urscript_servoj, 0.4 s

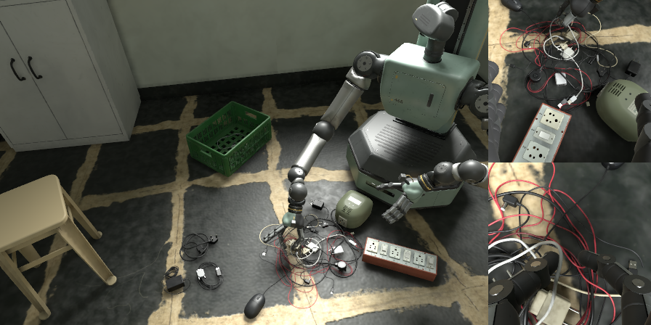R joints 33 15 -24 62 -31 -38 106, 752 -148 84, 61 26 -75, 55 -82 16, 16, tips 0 -18 145, 23 102 130, 0 16 146, -23 102 129. L joints 20 44 -17 134 -72 -28 171, 486 102 307, 50 -58 -64, -77 -64 -1, 126, tips 0 76 145, 23 -74 147, 0 -74 147, -23 -74 147. Torso joints 69. Camera 1421 383 1405, -48 -54 -69, -68 73 -9
servoj([0.5685, 0.2562, -0.4159, 1.0812, -0.5436, -0.6602, 1.8566]) # right
rq_move(222) # right
set_thumb([0.000, -0.018, 0.145]) # right
set_index([0.023, 0.102, 0.130]) # right
set_middle([0.000, 0.016, 0.146]) # right
set_ring([-0.023, 0.102, 0.129]) # right
servoj([0.3415, 0.7700, -0.2948, 2.3379, -1.2558, -0.4889, 2.9802]) # left
rq_move(0) # left
set_thumb([0.000, 0.076, 0.145]) # left
set_index([0.023, -0.074, 0.147]) # left
set_middle([0.000, -0.074, 0.147]) # left
set_ring([-0.023, -0.074, 0.147]) # left
set_torso([0.069])

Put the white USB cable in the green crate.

servoj([0.5009, 0.1938, -0.5712, 1.2377, -0.1428, -0.9343, 1.9397]) # right
rq_move(221) # right
set_thumb([0.000, -0.019, 0.145]) # right
set_index([0.023, 0.103, 0.129]) # right
set_middle([0.000, 0.017, 0.146]) # right
